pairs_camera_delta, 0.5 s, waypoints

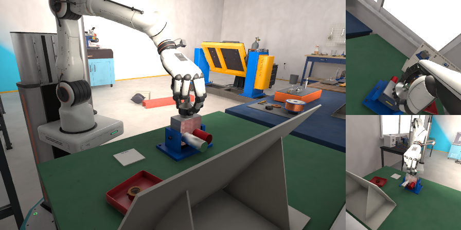R 48 -31 725, -1 94 35, 66 27 -70, 47, tips 20 32 176, 34 100 178, 9 100 178, -14 60 80, -31 59 72. Camera 381, 3 -94 -34

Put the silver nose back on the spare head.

position x=+0 y=+0 z=+0 rotation rx=-1.1 ry=+41.7 rz=+15.7 grip=-15 thumb thumb_x=+5 thumb_y=+32 thumb_z=-8 index index_x=-2 index_y=-16 index_z=-3 middle middle_x=+0 middle_y=-16 middle_z=-5 ring ring_x=+0 ring_y=+0 ring_z=+0 little little_x=+1 little_y=+0 little_z=+1
